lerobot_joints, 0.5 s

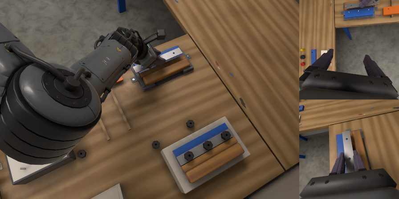R joints 54 68 -103 111 -2 -42 -84, 472 -326 937, 65 0 -76, 1 -100 0, 28. L joints 81 23 -86 90 -66 -6 -129, 530 -16 1107, 13 -39 -91, -96 18 -21, 94. Torso joints 579. Base. Camera 225 -660 1552, 21 30 -93, 89 -46 5
{"right_j1.pos": 53.9, "right_j2.pos": 67.8, "right_j3.pos": -102.8, "right_j4.pos": 111.1, "right_j5.pos": -2.4, "right_j6.pos": -42.3, "right_j7.pos": -83.9, "right_grip.pos": 29, "left_j1.pos": 80.7, "left_j2.pos": 22.6, "left_j3.pos": -86.1, "left_j4.pos": 89.9, "left_j5.pos": -65.8, "left_j6.pos": -5.7, "left_j7.pos": -129.2, "left_grip.pos": 100, "t1.pos": 578.7, "forward.pos": 0.0, "left.pos": 0.0, "turn_left.pos": 0.0}

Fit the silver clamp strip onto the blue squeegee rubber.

{"right_j1.pos": 53.6, "right_j2.pos": 63.1, "right_j3.pos": -101.7, "right_j4.pos": 106.3, "right_j5.pos": -3.9, "right_j6.pos": -42.2, "right_j7.pos": -82.4, "right_grip.pos": 0, "left_j1.pos": 80.7, "left_j2.pos": 22.7, "left_j3.pos": -86.1, "left_j4.pos": 89.9, "left_j5.pos": -65.8, "left_j6.pos": -5.6, "left_j7.pos": -129.3, "left_grip.pos": 100, "t1.pos": 578.8, "forward.pos": 0.2, "left.pos": 0.1, "turn_left.pos": 0.0}
